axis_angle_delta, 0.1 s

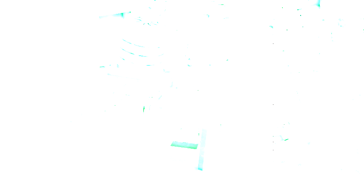R 431 -89 179, 0 0 -100, 0 -100 0, 128. L 340 330 101, 0 0 -100, -89 -45 0, 21. Base. Camera -231 837 403, 73 -58 -36, -62 -79 1

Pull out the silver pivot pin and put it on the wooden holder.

left position: 0.0 0.0 -0.5
base: 0.0 0.0 0.0
